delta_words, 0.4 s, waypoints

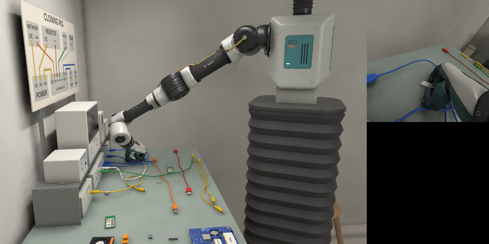R -238 474 1336, -20 93 32, 77 -5 63, 10, tips 16 29 104, 18 65 108, 6 44 74, -10 40 65, -22 39 59. Base. Camera 470, 0 21 98, 100 0 0

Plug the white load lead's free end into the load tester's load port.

R down 2 away 2 tipaway 0 close 6t502503502i501491501m500500500r500500500l500500500 B500500500
